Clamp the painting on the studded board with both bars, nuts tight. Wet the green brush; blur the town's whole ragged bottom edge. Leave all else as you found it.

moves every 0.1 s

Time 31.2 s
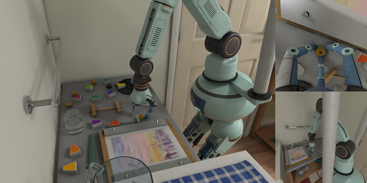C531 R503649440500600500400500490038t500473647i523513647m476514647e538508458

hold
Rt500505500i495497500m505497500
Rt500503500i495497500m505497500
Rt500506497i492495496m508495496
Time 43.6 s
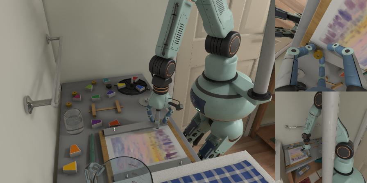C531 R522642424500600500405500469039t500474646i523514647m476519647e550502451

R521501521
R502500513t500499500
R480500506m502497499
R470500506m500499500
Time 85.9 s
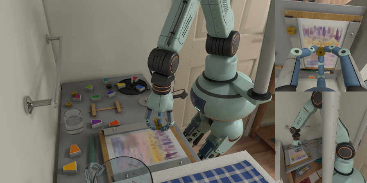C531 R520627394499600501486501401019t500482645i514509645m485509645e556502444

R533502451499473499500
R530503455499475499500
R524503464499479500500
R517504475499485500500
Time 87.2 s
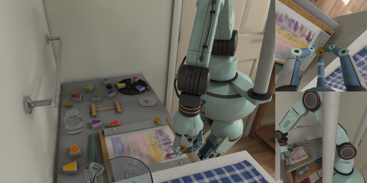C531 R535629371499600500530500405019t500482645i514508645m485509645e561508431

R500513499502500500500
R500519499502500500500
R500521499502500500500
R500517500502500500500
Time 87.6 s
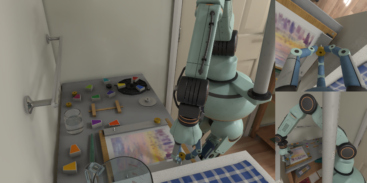C531 R535636371499600503531503405019t500482645i514508645m485509645e559512427

R500511500
R500507500
R500507500
R500507500
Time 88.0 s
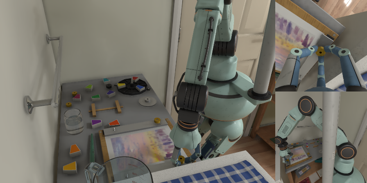C531 R535641371499600503531503405019t500482645i514508645m485509645e558515425

R500507500
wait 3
Rt500517492i483487489m517487489
Rt500501500i499500500m501500500
Rt500498500i502501500m498501500
R499502500t500496500i503502500m497502500
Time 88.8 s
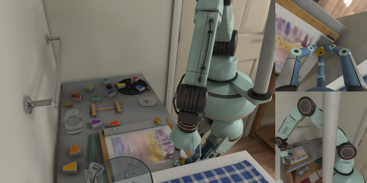C531 R535642371499600503531503405022t500480646i516509645m484510645e558516424

Rt500494500i506503500m495503500
R500501500t500493500i507504501m494503501
Rt500496500
Rt500498501
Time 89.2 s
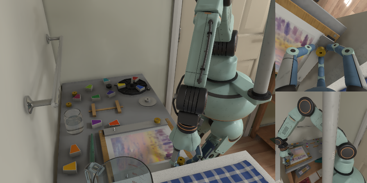C531 R535643371499600503531503405037t500473646i523513646m478513646e558516424

R496499496499500500500m498501501
R488498488497500500500
R493499488497500500500
R508500497
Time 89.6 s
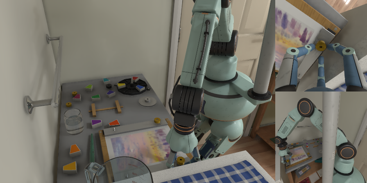C531 R532642367499600501531501405039t500472647i524514646m476514646e557517423

R522500504
R530500506
R520500508t500505498
R495500514t500503499
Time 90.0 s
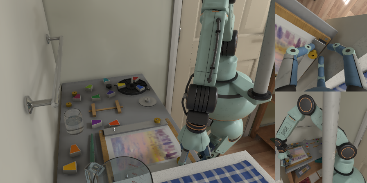C531 R542642370499600500531500405040t500472647i524514646m476514646e561514424

R478500520
R475500523t500499500
R482501513t500499500m501495499
R491500489m502496499
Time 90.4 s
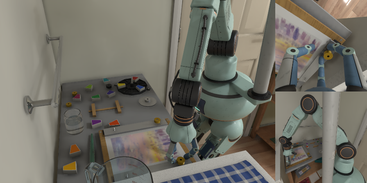C531 R534642377500600500531500405041t500472646i524514646m475515647e557513428

R495500473m501499500
R494500469500500500500
R499501479
R513501496i496501500
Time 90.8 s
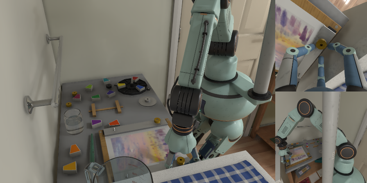C531 R531642366500600500531501405041t500472646i525514646m476514647e556518423

R526500507i499500500
R532499509
R520500509t500505499
R495500513
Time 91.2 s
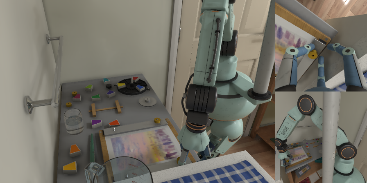C531 R541642369499600500531500405041t500471647i524514647m476514647e561514424

R479501519
R476500523
R482500513
R491500490m502496499
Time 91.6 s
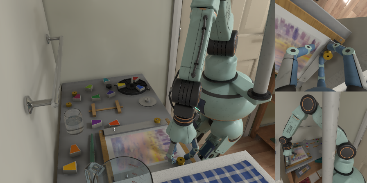C531 R533642377500600500531500405040t500472646i524514647m475515647e557513428

R495501473
R494500469m501500500
R499500479
R513500496i497500500
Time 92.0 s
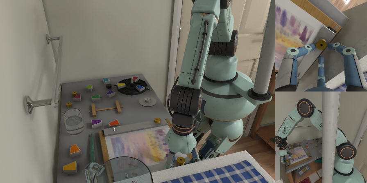C531 R531642366500600500531501405040t500472646i525514647m476514647e556518423

R525500507i499500500
R532500509
R521500509
R495500513m499500500
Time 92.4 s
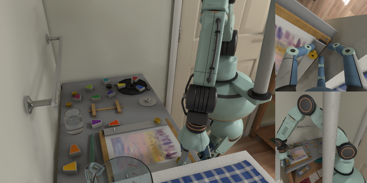C531 R541642369499600500531500405040t500471647i524514647m476514647e561514424

R478501519
R475500523
R482500513m501495499
R491500490m502496499
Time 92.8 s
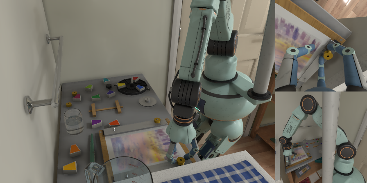C531 R533642377500600500531500405041t500472646i524514647m475515647e557513428

R495501473m501499500
R494501469
R499500478
R513500496i496500499
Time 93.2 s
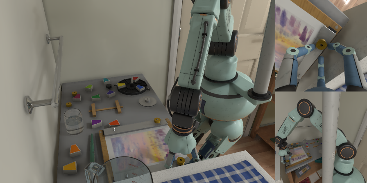C531 R531643366500600500531501405040t500472646i525514647m476514647e556518423

R526500507i499500500
R532500509
R518500507
R490500506
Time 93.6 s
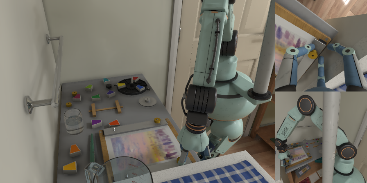C531 R541642369499600500531500405040t500472647i524514647m476514647e561514424

R477501506
R485501504
hold
hold
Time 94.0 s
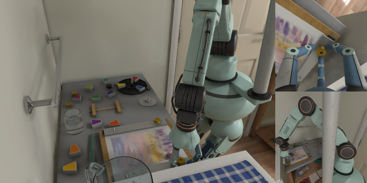C531 R535643371500600500531500405040t500472646i524514647m476514647e558515425

hold
hold
R512499497
R521498496
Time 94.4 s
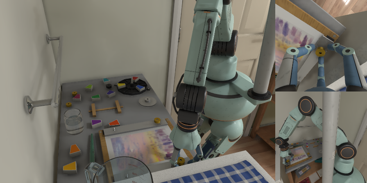C531 R536643371500600500531500405040t500472646i524514647m476514647e559515424

R509499504
R490500513
R480500520
R479500520
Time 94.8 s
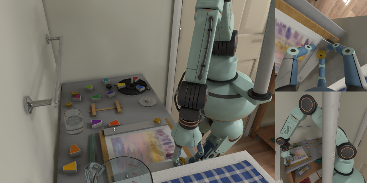C531 R537642373499600500531500405042t500472646i524514647m475518648e558513427

R486500502m502495499
R493500480m501498499
R495501470
R495500471
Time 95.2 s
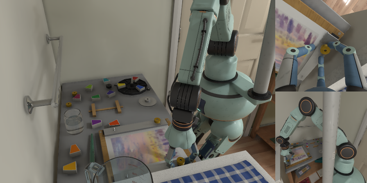C531 R532642372500600500531500405042t500472646i529512647m476513647e556516425

R506500487i494501499
R520500503
R529499509i499499499
R529500508i500499500
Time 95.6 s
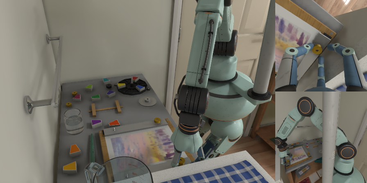C531 R538642369499600500531500405041t500469647i523514647m476513646e559515423

R509500510t500504499
R485501517
R475500522
R478500521
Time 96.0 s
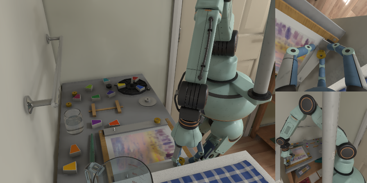C531 R536642375500600500531500405041t500473646i524514647m474517647e558513427

R487500502
R494500479
R495500469
R495500471
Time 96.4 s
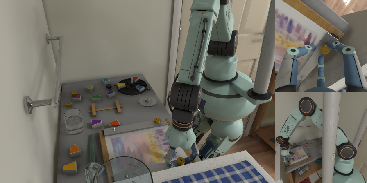C531 R532642370500600500531500405042t500473646i529512648m476514646e556516425

R505500487i495502499
R520500504
R529499509
R529500508
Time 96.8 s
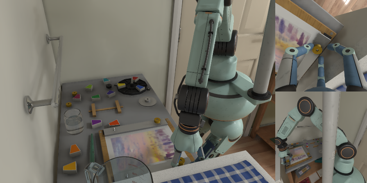C531 R538642369500600500531500405042t500469647i524514647m476514646e559515424

R509500510
R485501516
R475501522
R478500521m500497500
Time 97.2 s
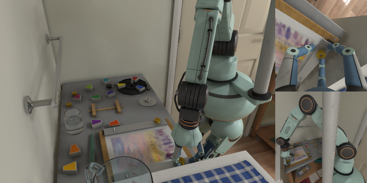C531 R537642373499600500531500405041t500473646i524514647m475518647e558513427

R487500502
R494500479
R495500469
R495500472
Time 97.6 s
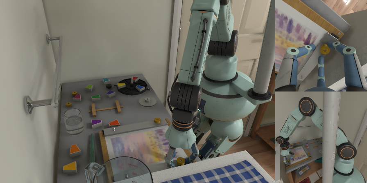C531 R532642370500600500531500405042t500473646i528514647m476514647e556516425

R505500488i495501499
R520500503
R529499508i500499500
R531500507
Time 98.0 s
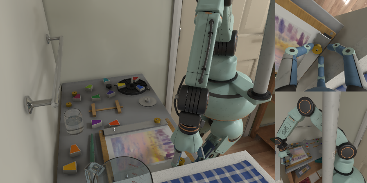C531 R538642369499600500531500405042t500469647i524514646m476514647e559515423

R520500503
R507501501
hold
hold
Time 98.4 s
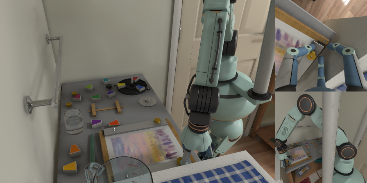C531 R543643369499600500531500405039t500473646i524514647m476514647e562514424

R488500508
R477500516
R475500521
R478500521
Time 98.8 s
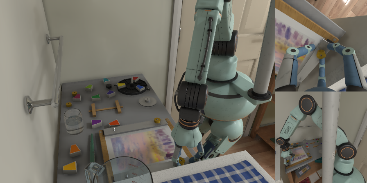C531 R536643375500600500531500405042t500473646i524514647m474518647e558513427

R486500502
R493499479
R496500470
R496500472
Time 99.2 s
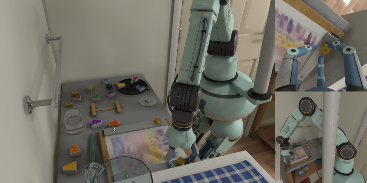C531 R532642372500600500531500405042t500473646i530511647m476514647e556516425

R505500487i494501499
R520500503
R529500509i499500500
R529500508
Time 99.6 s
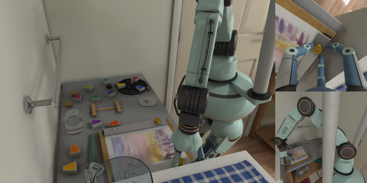C531 R536642368499600500531500405042t500468647i524514647m476514647e559516423

R509500510
R486500516
R476500522
R478500521
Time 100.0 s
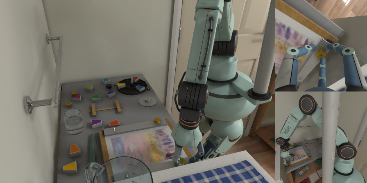C531 R537642373499600500531500405041t500473646i524514647m477520647e558513427

R486501503
R493500479
R495500470
R495500472i497503500
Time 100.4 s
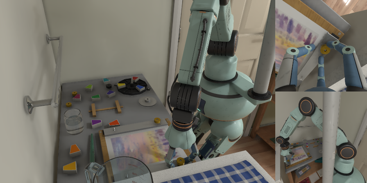C531 R532643370500600501531501405043t500473646i532509647m476514647e556516425

R505500486i492506499
R520501502
R529499508i499500500
R531500509
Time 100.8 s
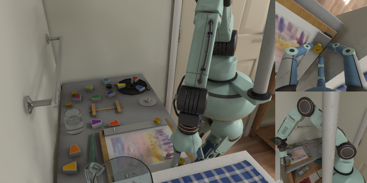C531 R537643368500600500531500405042t500468647i524515647m476514647e559516423

R510500511
R485500517
R475500522
R478500521m499497500
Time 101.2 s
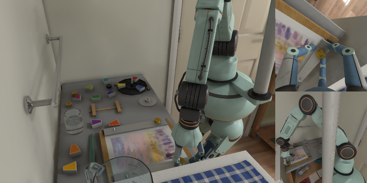C531 R536642374499600499531500405042t500473646i524514647m476522647e558513427

R486500503m501494499
R493500479m501497499
R495501469
R495500473
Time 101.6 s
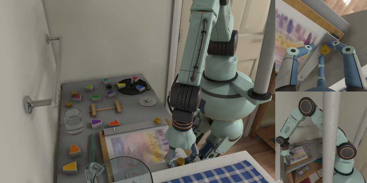C531 R532643372500600501531501405042t500473646i530510647m476514646e556517424

R503500493
R514500513i497501499
R513499514
hold
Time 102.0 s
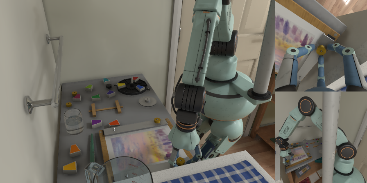C531 R535643371500600500531500405039t500473646i524514647m476514646e558515425

Ri501500500
hold
hold
hold
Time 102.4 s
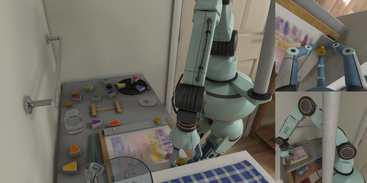C531 R535643371500600500531500405039t500473646i524514647m476514646e558515425

R500500500497478500500t500504500i496497500m504498500
R500500501494456500500
R500500502493448500500t500504500i496497500
R500500502493450501500t500504500i496498500m504498500
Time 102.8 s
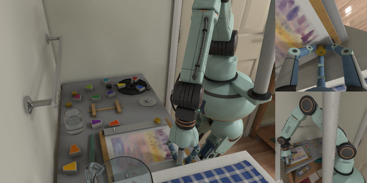C531 R535643371502600494574494433031t500477646i521512647m479512646e557514427

R500500500496469501500t500504500i496498500
R500500500499490501500t500504500i496498500m504498500
Rt500504500i496498500m504498500
R500500500500504500500t500501500i499499500m501500500
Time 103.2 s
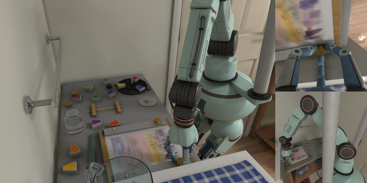C531 R535643371503600490589493455024t500480647i517510647m482510647e557513428

R500500500500520498500t500512494i484491491m515491491
R500500500501537496500t500524486i470483478m529483479
R500500500502546495500t500532479i462479467m536478468
R501500500502545495500i462481467m534478470
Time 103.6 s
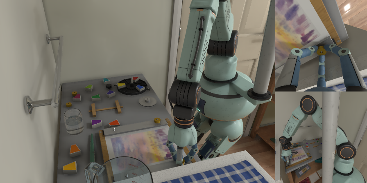C531 R535643371503600491559491420020t500482646i518507646m486511645e556513428

R502499500501529497500t500530480i461482467m532477471
Rt500530481i459484467m530476473
Ri459486468
Rm529473472
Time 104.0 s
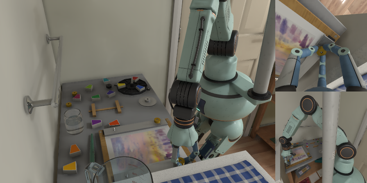C531 R535643371503600491537491408020t500483645i518504645m488513645e556513428

R501499499499503500500
R501499499500515498500i460488469m530472471
R501499499500525497500
R500499499500519498500i460490469m529471470
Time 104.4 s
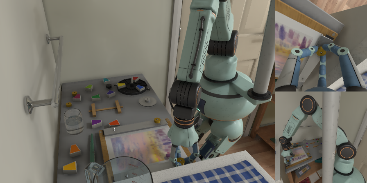C531 R535643371503600491523490403019t500483645i517503645m488513645e557513428

R500499499500508499500i459492469m527468470
Rt501529481i459494469m526467470
hold
R500498499500502500500t501529481i458495469m526466469
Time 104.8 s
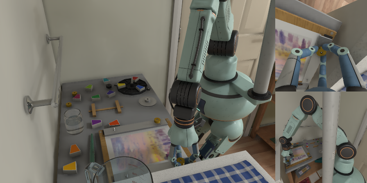C531 R535643371503600491511491401019t500483645i517502645m489514645e556513428

R500498499500512499500
R500499499500521498500t501528482i458496470m526464469
R500499499500517498500t501529481i458497470m525464469
Rt501529481m525463469
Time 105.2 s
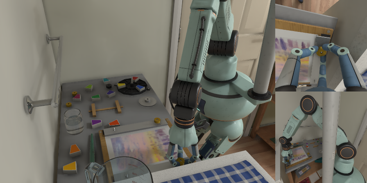C531 R535643371502600491492491401019t500483645i517502645m489514645e557513428

Rt501529481i457498470m524463469
Rt502529481i457499470m524462469
R500498499500503499500t502529481
R500498499500513498500t502529481i457499470m524462468
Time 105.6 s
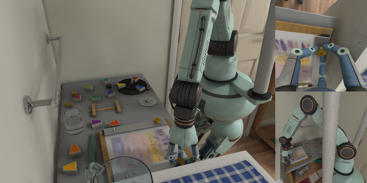C531 R535643371502600491489491401019t500483645i516503645m487513645e557513428

R499499499500523498500t502529481i457499470m525462468
R499499499500518498500t502529481i457500470m524461468
Rt502529481
Rt502529481i457501470m524460467
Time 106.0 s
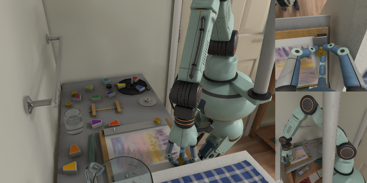C531 R535643371502600491468492406019t500483645i516503645m487513645e557513428

Rt502529481i456502470
R499499500500504499500t502529481
R499499500500514498500t502529481
R499499499500523497500t502528481
